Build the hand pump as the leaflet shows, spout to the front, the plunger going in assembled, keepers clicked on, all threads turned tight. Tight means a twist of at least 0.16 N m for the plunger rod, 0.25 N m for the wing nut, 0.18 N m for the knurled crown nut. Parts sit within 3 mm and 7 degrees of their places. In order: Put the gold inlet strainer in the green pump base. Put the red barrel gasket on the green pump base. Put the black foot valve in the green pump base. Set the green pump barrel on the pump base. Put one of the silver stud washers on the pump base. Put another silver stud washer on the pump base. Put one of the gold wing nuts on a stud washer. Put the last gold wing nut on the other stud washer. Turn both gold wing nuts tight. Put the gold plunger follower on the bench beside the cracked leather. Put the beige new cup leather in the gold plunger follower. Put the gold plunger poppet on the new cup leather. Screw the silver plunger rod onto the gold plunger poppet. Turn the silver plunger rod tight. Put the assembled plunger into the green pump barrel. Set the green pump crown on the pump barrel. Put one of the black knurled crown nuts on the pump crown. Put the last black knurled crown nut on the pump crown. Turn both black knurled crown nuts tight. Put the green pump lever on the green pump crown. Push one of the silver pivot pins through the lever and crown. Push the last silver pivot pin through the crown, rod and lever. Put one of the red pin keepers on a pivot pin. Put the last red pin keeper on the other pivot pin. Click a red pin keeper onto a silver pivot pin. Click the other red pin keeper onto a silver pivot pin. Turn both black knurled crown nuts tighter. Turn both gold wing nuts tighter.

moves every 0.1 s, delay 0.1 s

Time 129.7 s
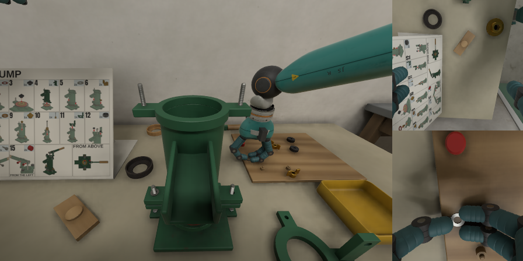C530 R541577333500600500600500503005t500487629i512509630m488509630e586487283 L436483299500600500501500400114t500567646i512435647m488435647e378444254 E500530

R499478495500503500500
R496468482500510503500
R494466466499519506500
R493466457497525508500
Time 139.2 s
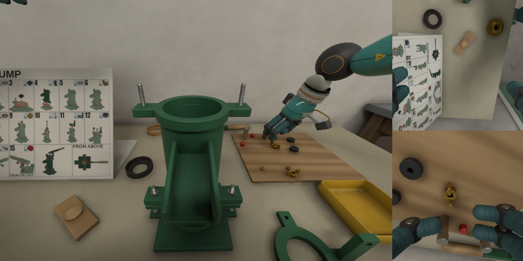C530 R566564348487595528410500456030t500476629i512523631m488523631e608485270 L436483299500600500501500400114t500567646i512435647m488435647e378444254 E500530

R500504499501500500500
hold
hold
hold
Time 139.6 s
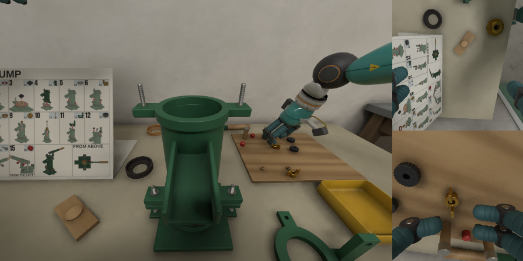C530 R566567348487595529410501457030t500476629i512523631m488523631e608487270 L436483299500600500501500400114t500567646i512435647m488435647e378444254 E500530

hold
hold
R499500500
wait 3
R502509503499499500500
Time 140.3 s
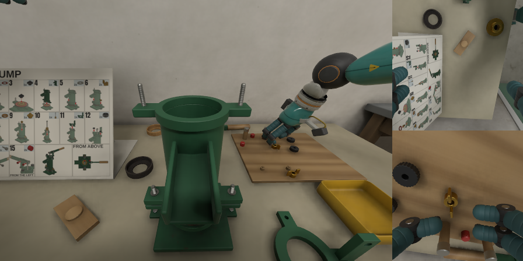C530 R566567348487595529410501457030t500476629i512523631m488523631e608487270 L436483299500600500502500400114t500567646i512435647m488435647e378444254 E500530

R504518506498498500500
R504521505
R501518503
R500511501
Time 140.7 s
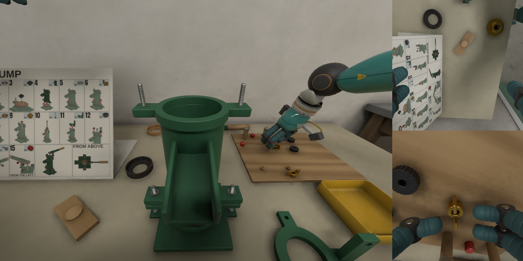C530 R567574350486595527410500455030t500476629i512523631m488523631e605491271 L436483299500600500502500400114t500567646i512435647m488435647e378444254 E500530

hold
R501503500500500500500
hold
hold
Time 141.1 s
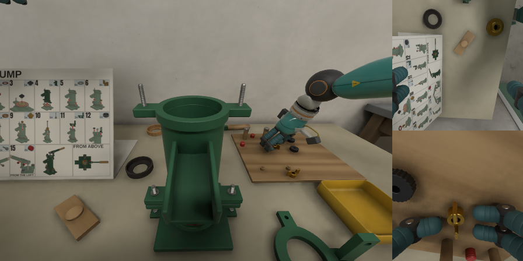C530 R567576350486595527410499455030t500476629i512523629m488523631e604493272 L436483299500600500501500400114t500567646i512435647m488435647e378444254 E500530

Rt500506500i500497501m500496500
Ri500496501m500495500
Rt500506500
Ri500496501m500495500
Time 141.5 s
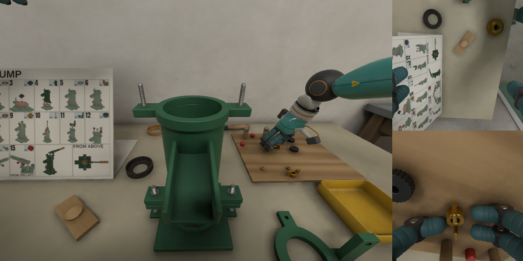C530 R567576350486595527410499455022t500481629i512520629m488520631e604493272 L436483299500600500501500400114t500567646i512435647m488435647e378444254 E500530

R502502499t500502500m500495500
Ri500497501m500495500
Rt500503500i500497501m500495500
Rt500503500i500497502m500495500
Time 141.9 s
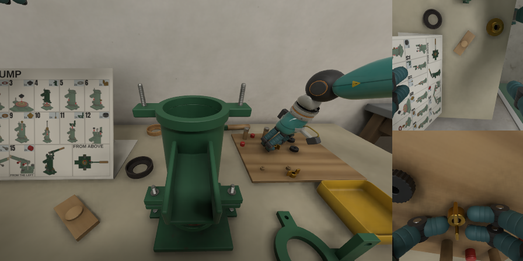C530 R567576350486595527410499455016t500483629i512517629m488514631e604493272 L436483299500600500501500400114t500567646i512435647m488435647e378444254 E500530

Rt500504500i500497502m500495500
Rt500504500i500497502m500495500
Rt500499500i500501501m500495500
Rt500499500i500501501m500499500
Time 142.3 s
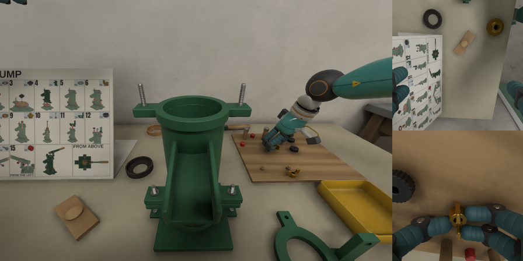C530 R567576350486595527410499455009t500486630i512515630m488509631e604492272 L436483299500600500502500400114t500567646i512435647m488435647e378444254 E500530

Rt500502498i500498500m500498499
Rt500507496i500496499m500498498
Rt500508495i500494498m500495496
Rt500506496
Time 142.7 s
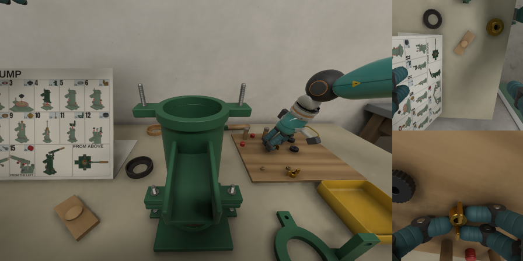C530 R567576350486595527410499455007t500487629i512515629m488508630e604492272 L436483299500600500502500400114t500567646i512435647m488435647e378444254 E500530

Rt500506497i500493498
Rm500496498
hold
R501500500
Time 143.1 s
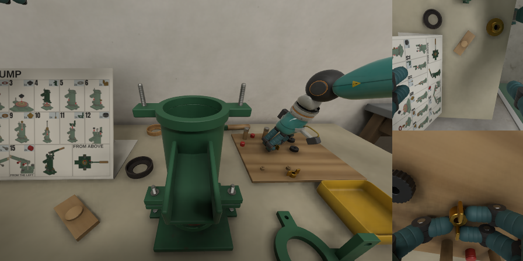C530 R567576350486595527410499455007t500487629i512515629m488507629e604493272 L436483299500600500501500400114t500567646i512435647m488435647e378444254 E500530

R500491500500499499500
R497481500500497499500
R483476502501488495500t500505498i500494498m500498500
R468479503502477490500
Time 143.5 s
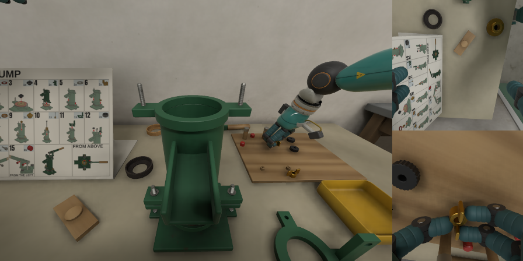C530 R566571350487595527412501452007t500487629i512515630m488507629e605490272 L436483299500600500502500400114t500567646i512435647m488435647e378444254 E500530

R458485503501471488500
R456490504500469487500
R456492504500468487500
R456492504500468487500
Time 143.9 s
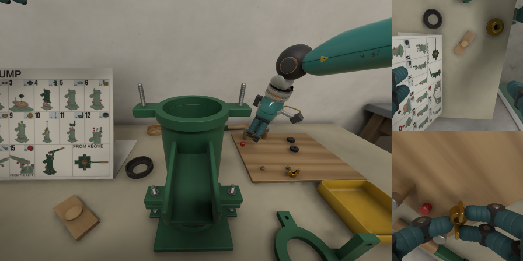C530 R547565352493597523444515419007t500487629i512515630m488507630e595486279 L436483299500600500502500400114t500567646i512435647m488435647e378444254 E500530

R456492504500468488500
R456492504499468488500
R455493504498468488500
R455493503498468488500i500494496
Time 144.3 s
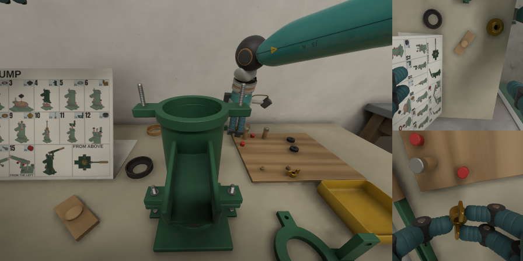C530 R526561354501598520499520402007t500487630i512515630m488507630e571483287 L436483299500600500502500400114t500567646i512435647m488435647e378444254 E500530

R456492503497468489500t500506497i500493496m500497498
R457492502497468489500i500492496m500496498
R459493498496467489500i500493496m500497498
R462493493496467490500i500492496
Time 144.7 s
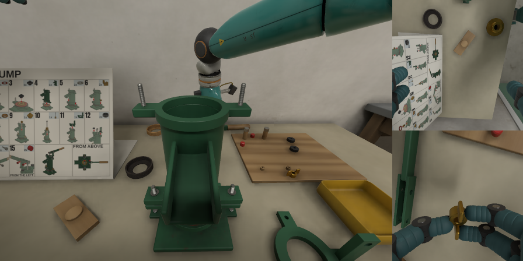C530 R507558354508598516549510413007t500487630i512515630m488507630e546482287 L436483299500600500501500400114t500567646i512435647m488435647e378444254 E500530

R465492488495467490500t500507496m500497498
R469493482494467490500t500506497i500493496m500498499
R472494475494467491500t500504498
R475493470494468491500
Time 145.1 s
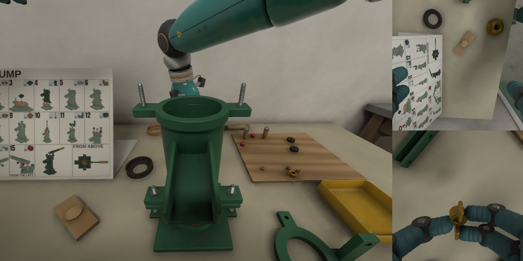C530 R494555348514598514582497443007t500487630i512515630m488507630e534481285 L436483299500600500501500400114t500567646i512435647m488435647e378444254 E500530

R478493466492468491500
R479494463491468491500m500499499
R480494461491468492500
R481493460491468492500
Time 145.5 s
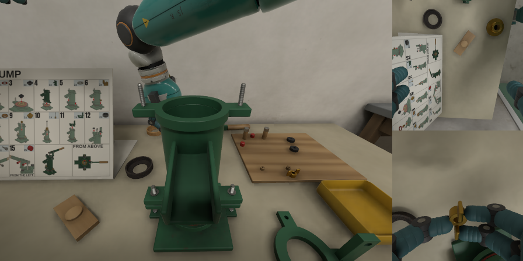C530 R484552332520597511598481490007t500487630i512515630m488507630e532477284 L436483299500600500501500400114t500567646i512435647m488435647e378444254 E500530

R481493461490469492500m500498499
R480494461489469493500
R480494461488468493500
R481493461488469493500
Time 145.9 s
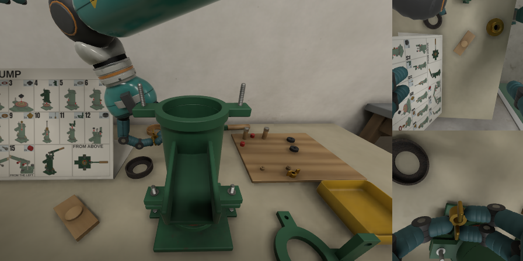C530 R476548314526596508587473541007t500487630i512515630m488507630e528474283 L436483299500600500502500400114t500567646i512435647m488435647e378444254 E500530

R482495460488469494500
R485498462488470494500
R497506468489474495500
R509514476491480496500
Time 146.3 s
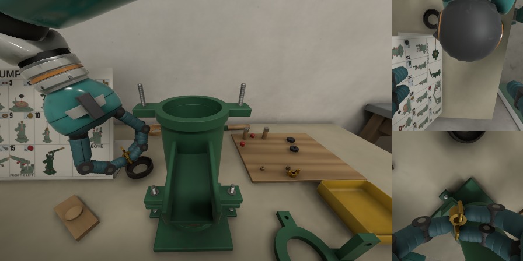C530 R469547296533594505552478582007t500487630i512515630m488507630e521474280 L436483299500600500502500400114t500567646i512435647m488435647e378444254 E500530

R516516488495490498500
R516514497
R510508500499500500500
R503503500
